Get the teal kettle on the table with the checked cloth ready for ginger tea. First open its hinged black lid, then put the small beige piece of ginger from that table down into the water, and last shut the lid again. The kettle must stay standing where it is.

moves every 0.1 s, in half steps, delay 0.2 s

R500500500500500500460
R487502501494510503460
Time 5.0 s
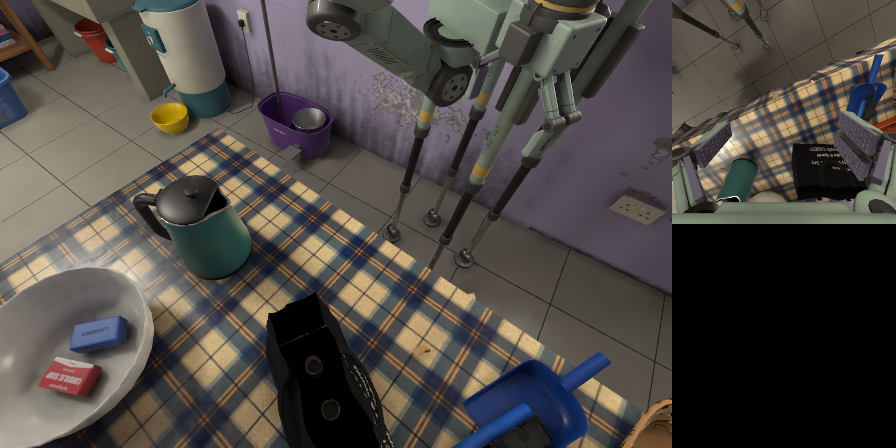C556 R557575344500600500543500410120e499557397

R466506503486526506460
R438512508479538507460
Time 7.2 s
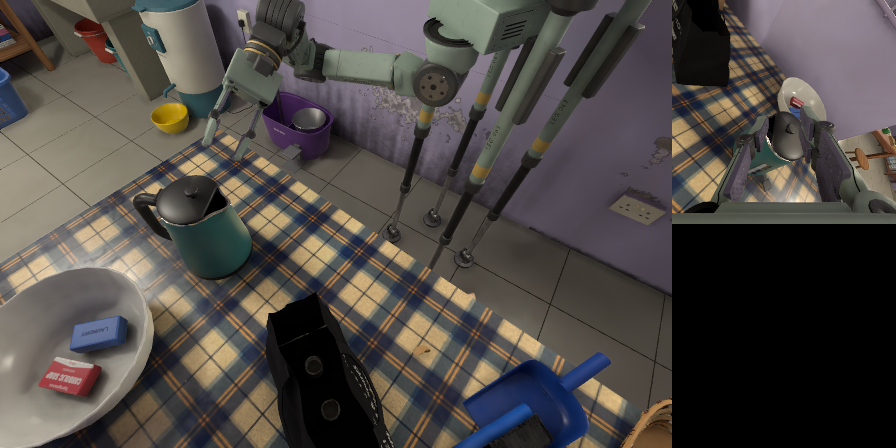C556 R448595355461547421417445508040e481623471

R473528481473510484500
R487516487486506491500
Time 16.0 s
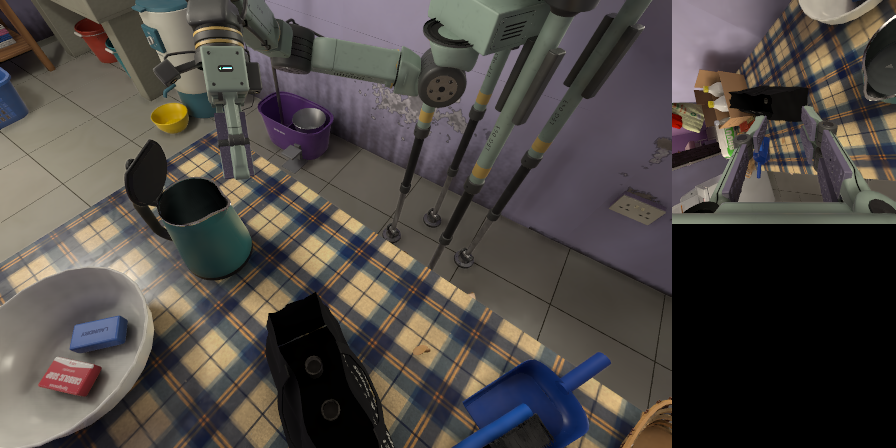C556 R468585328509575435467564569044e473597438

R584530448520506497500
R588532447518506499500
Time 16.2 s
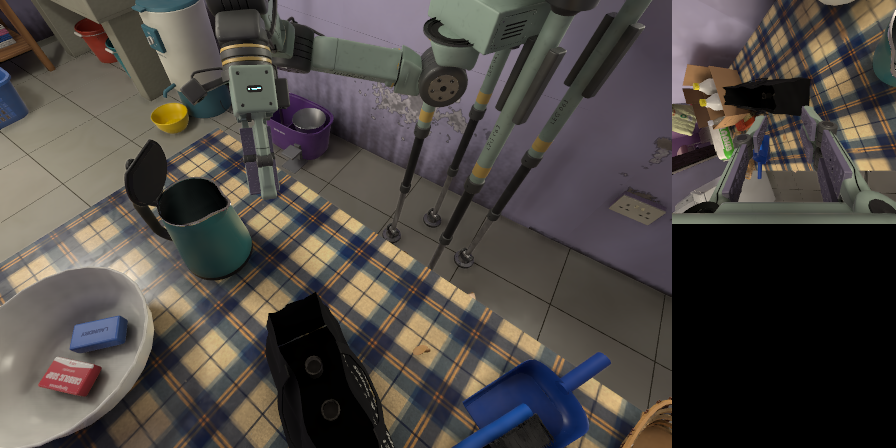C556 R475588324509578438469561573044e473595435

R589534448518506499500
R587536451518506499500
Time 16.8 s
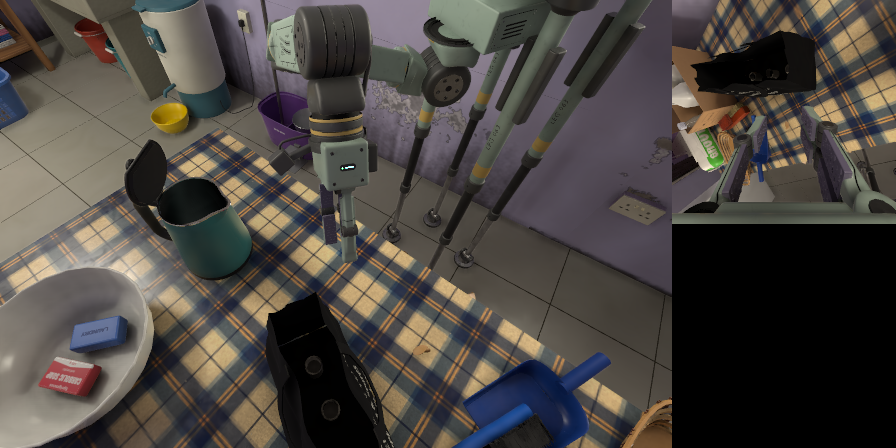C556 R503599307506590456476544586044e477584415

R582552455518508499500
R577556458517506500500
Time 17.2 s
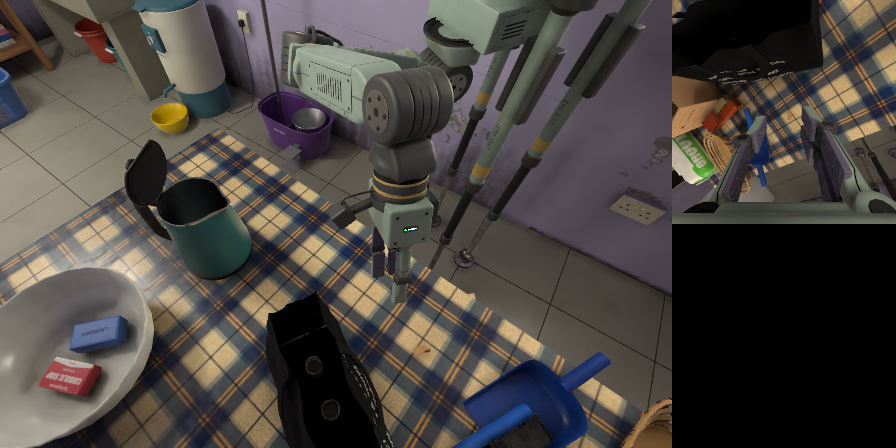C556 R521610297505595469481532593044e484582397

R554580469517508500500
R545588475517508500500
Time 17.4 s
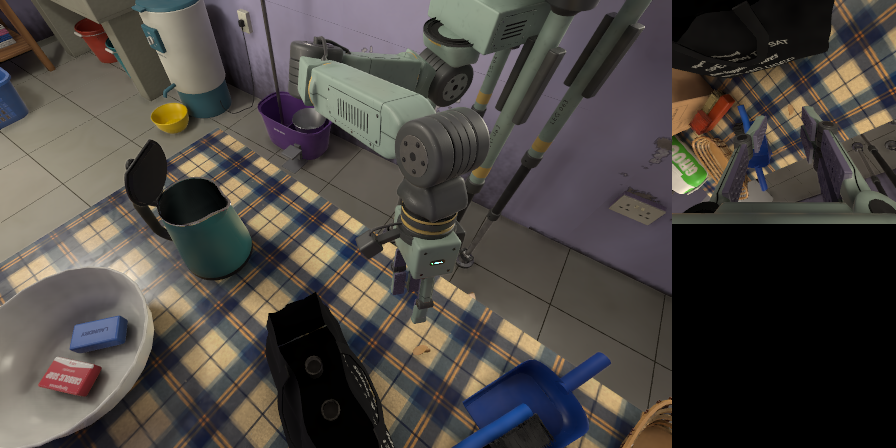C556 R528617293504597475483525595044e489582389

R537596480518508502500
R528596486517508503500e526544455
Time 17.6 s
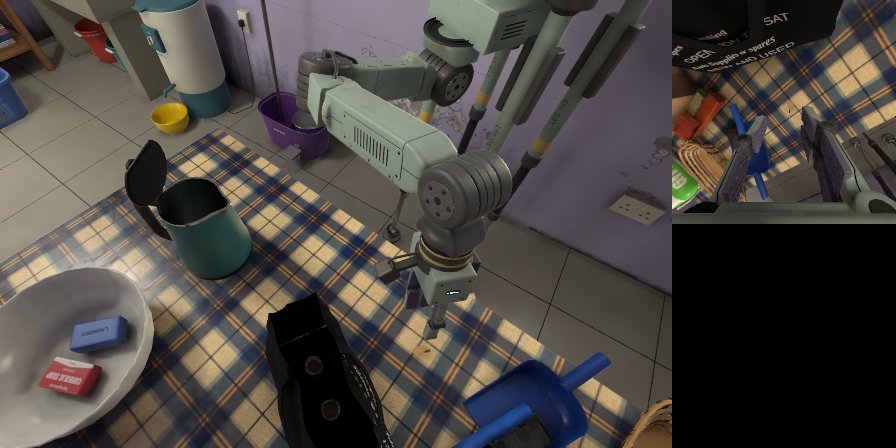C556 R535629289503599484487517598044e494586379

R517588492516506502500
R509574494516506502500
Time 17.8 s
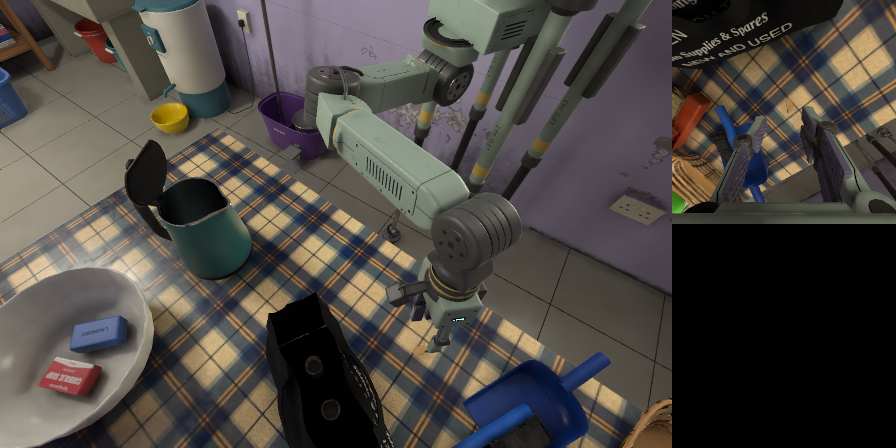C556 R538637288501599489489511599044e496587376

R504548499513506502500
R501530501507504501500
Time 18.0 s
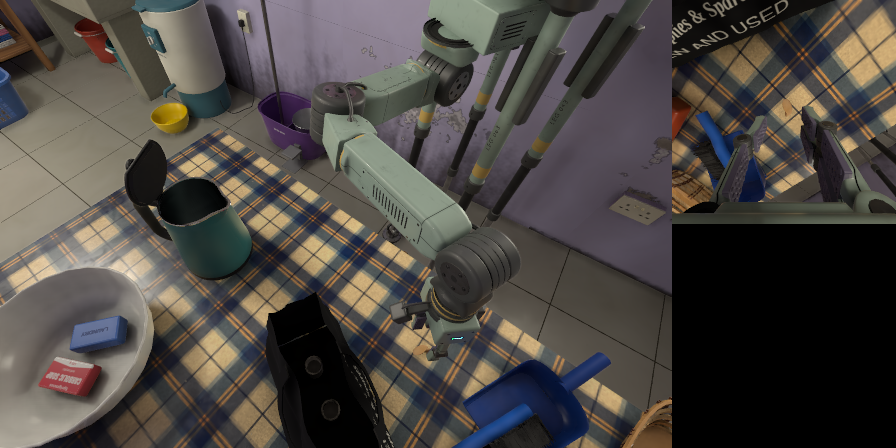C556 R539646287501600495491505599044e498593372

R499516501
R500508500
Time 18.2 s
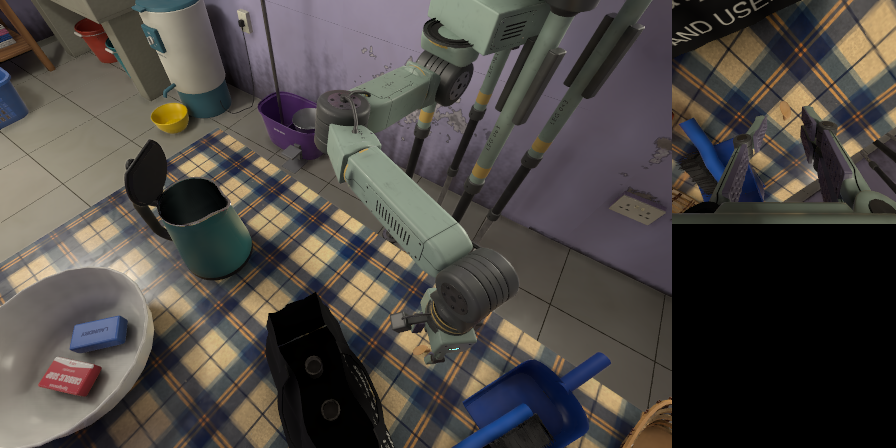C556 R540651287500600500493500600044e501595369

R500502500500500500500
R500500500
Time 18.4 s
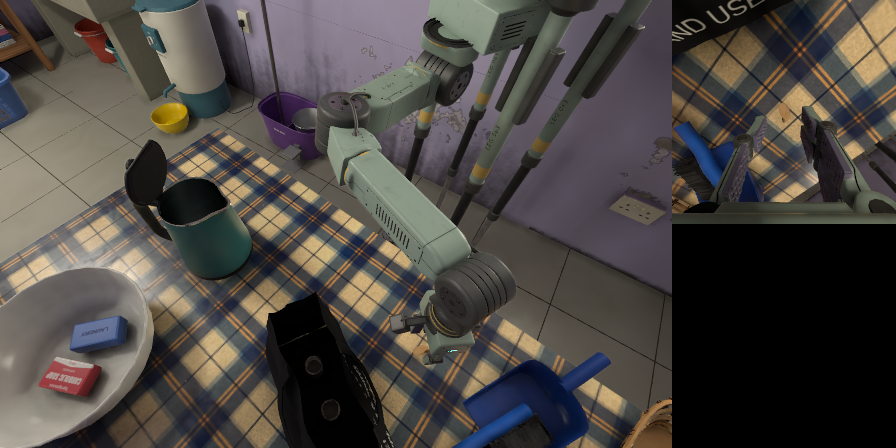C556 R540653287500600500494500600044e501596368

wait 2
R501514501500484500500
R501528501500472500500
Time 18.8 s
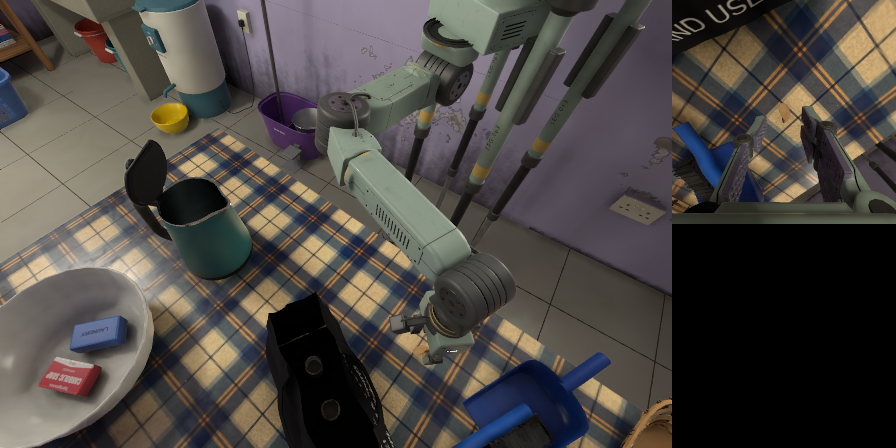C556 R540653287500600500494500600044e501596368

R501538501500472500500
R500540500500478500500
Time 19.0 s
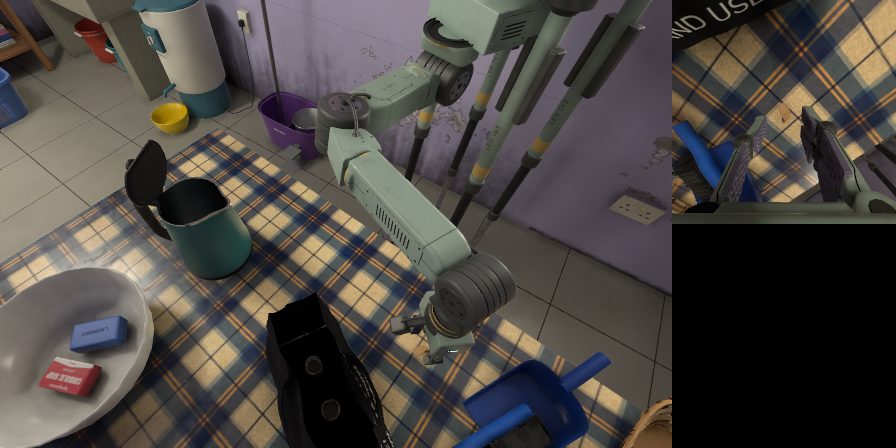C556 R540654287500600500489500599044e501597368

R500536500
R501530501500496500500
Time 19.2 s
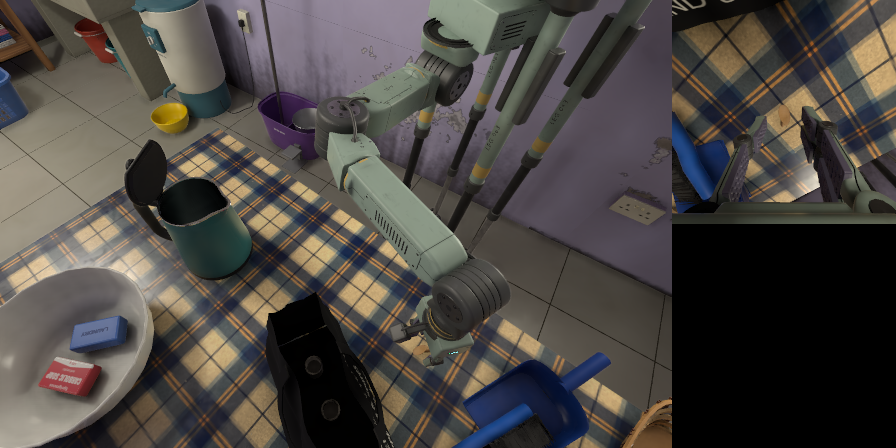C556 R540658287500600500478500598044e500599368

R500516500
hold
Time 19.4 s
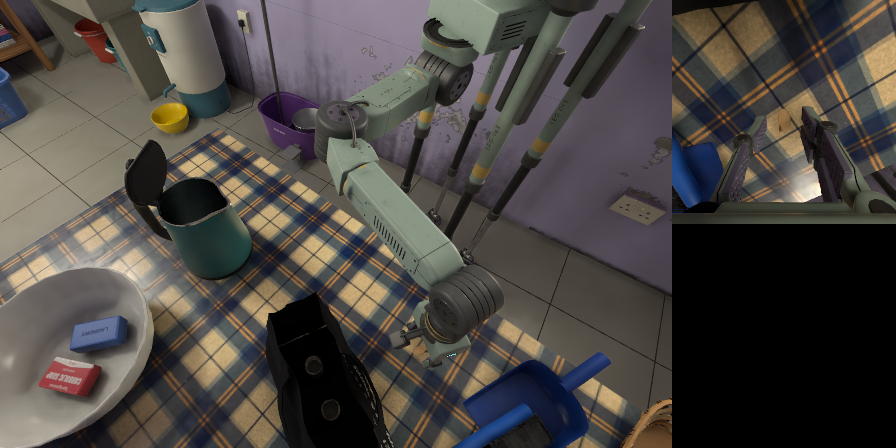C556 R540662287500600500474500596044e500601368

R500500500
hold
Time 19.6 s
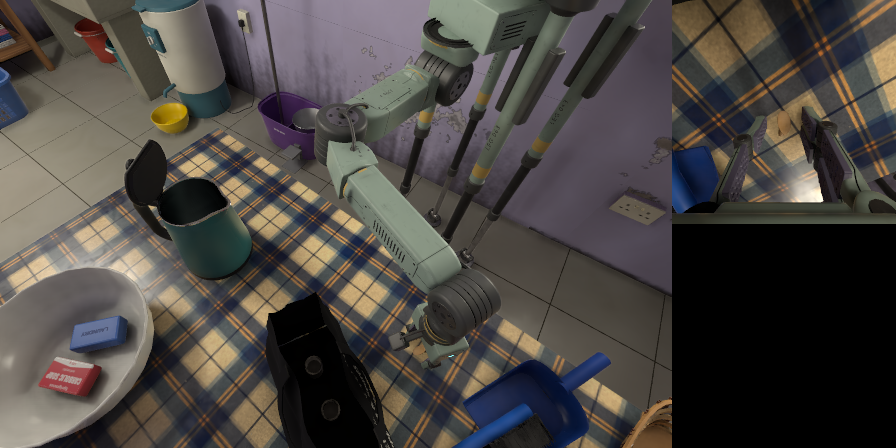C556 R540664287500600500473500596044e500602368

R500500500500500500468
hold
hold
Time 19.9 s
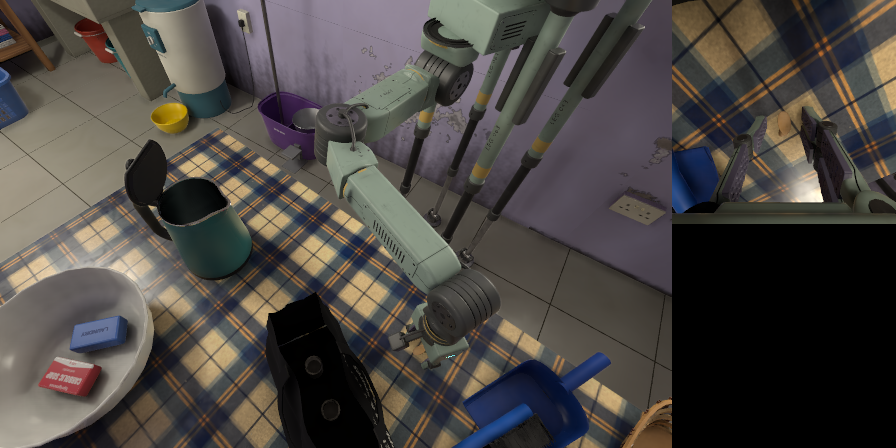C556 R540664287500600500473500596044e500602368

hold
hold
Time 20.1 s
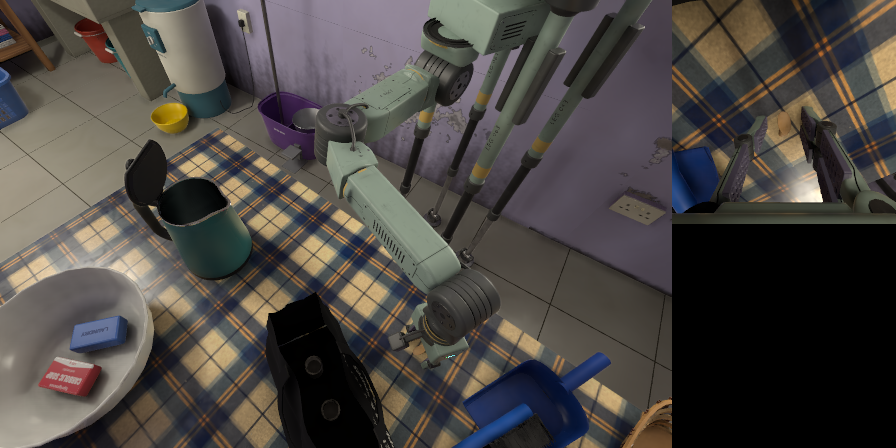C556 R540664287500600500473500596040e500602368

hold
hold
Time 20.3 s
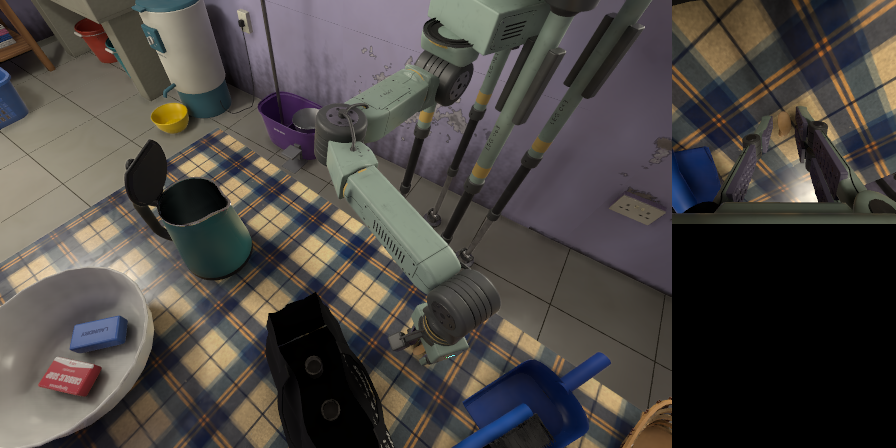C556 R540664287500600500473500596024e500602368

hold
R500500500500500500494
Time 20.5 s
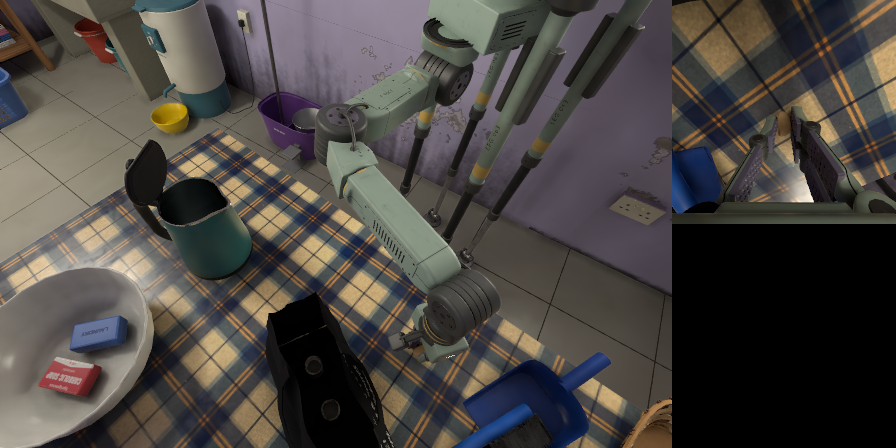C556 R540664287500600500473500596017e500602368

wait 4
R499480501
R497460503
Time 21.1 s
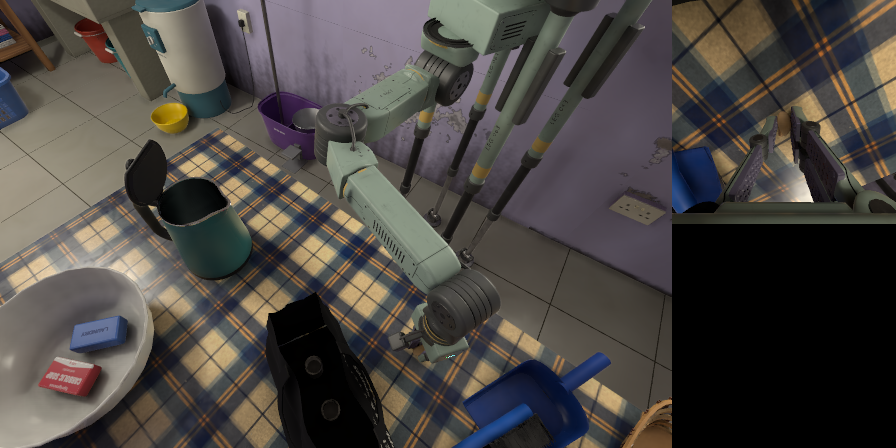C556 R540664287500600500473500596017e500602368

R489440506
R483434508
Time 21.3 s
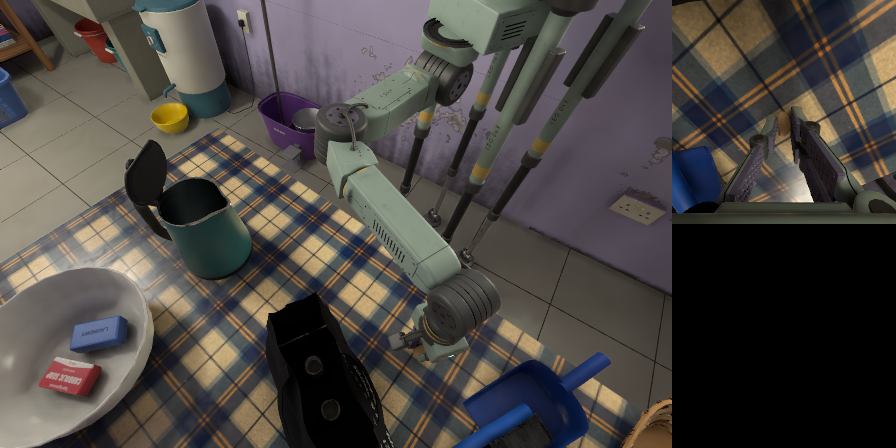C556 R540663287500600500473500596017e500601368

R482440510
R484454510
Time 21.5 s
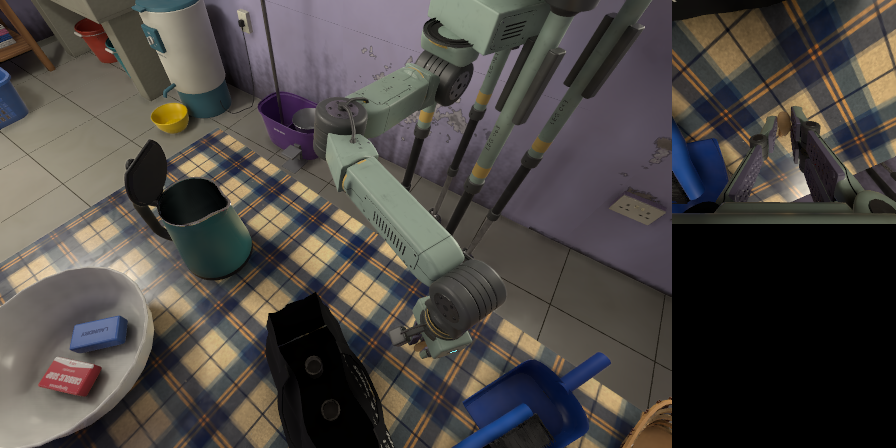C556 R539657288500600500473500596017e499598369

R490476504
hold
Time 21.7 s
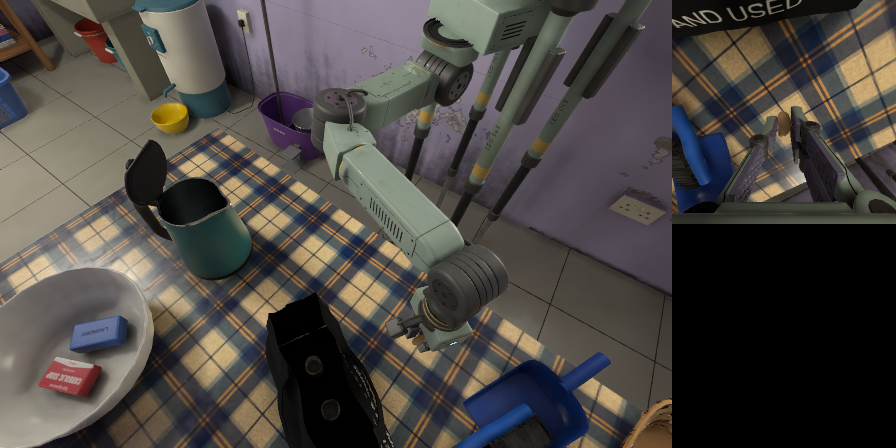C556 R537650289500600500473500596017e499595371

hold
hold
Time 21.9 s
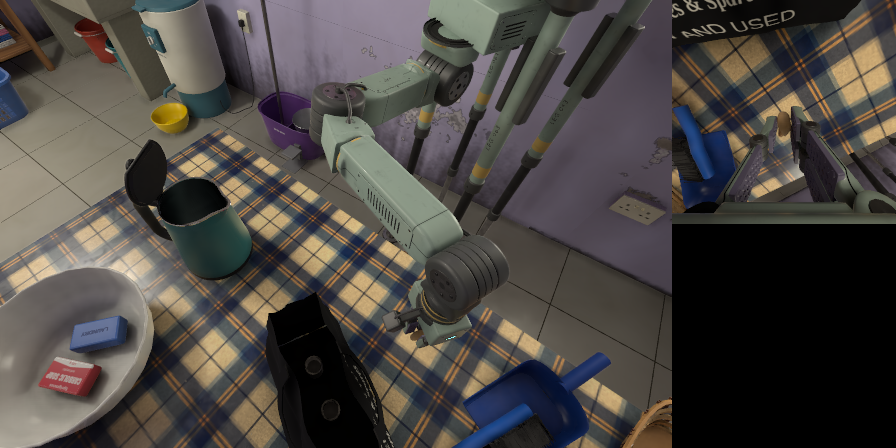C556 R536646290500600500473500596017e498593372

R487490513499492501500
R473480527497484503500
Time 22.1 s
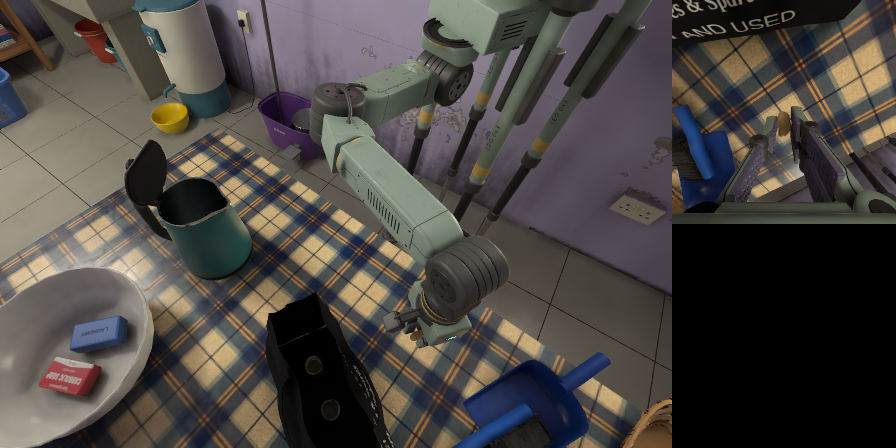C556 R536647290500600500473500596017e498593371

R457466542497480503500
R446458553497476503500
